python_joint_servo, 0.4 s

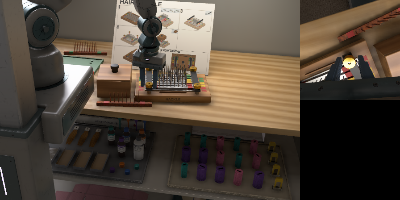R joints 35 44 -8 123 23 14 -53, 365 -272 67, 0 -1 -100, 18 98 0, 36. Torso joints 585. Base. Camera -883 -466 716, 86 13 -49, 16 -99 2
arm.servo_j([0.607, 0.775, -0.138, 2.145, 0.407, 0.240, -0.918])
arm.gripper.move(0.036)
torso.move(0.585)
base.move(0.000, 0.000, 0.000)

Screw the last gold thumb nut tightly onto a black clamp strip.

arm.servo_j([0.741, 0.771, 0.017, 2.140, -0.061, 0.232, -1.477])
